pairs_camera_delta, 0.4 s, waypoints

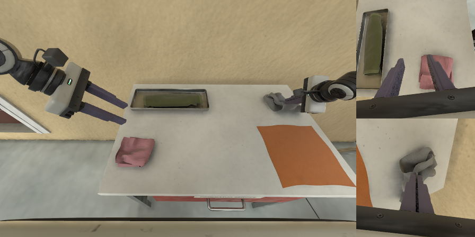R 511 -79 630, 16 4 99, 12 -99 2, 2. L -178 -18 431, 57 37 73, 12 85 -52, 50. Base. Head 0 52. Camera 1328, 0 -62 -79

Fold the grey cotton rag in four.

R: position x=+3 y=-26 z=-27 rotation rx=-0.3 ry=+0.1 rz=+0.0 grip=-2 | base forward=+1 left=+0 turn_left=+0.0 | head pan=+0.0 tilt=+0.1
